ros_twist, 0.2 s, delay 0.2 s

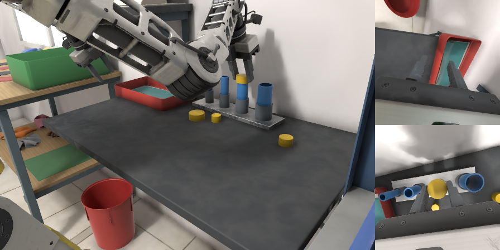R 578 -376 125, 36 -13 -93, -33 -95 0, 39. L 549 110 105, 44 -15 -88, 83 -29 47, 45. Base. Camera -212 -583 335, 82 41 -41, 43 -90 -4

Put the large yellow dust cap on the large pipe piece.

right_twist: {linear: {x: 0.000, y: 0.000, z: -0.024}, angular: {x: 0.00, y: 0.00, z: 0.00}}
right_gripper: {position: 0.049}
left_twist: {linear: {x: 0.000, y: 0.000, z: 0.000}, angular: {x: 0.00, y: 0.00, z: 0.00}}
left_gripper: {position: 0.045}
cmd_vel: {linear: {x: 0.000, y: 0.000}, angular: {z: 0.00}}
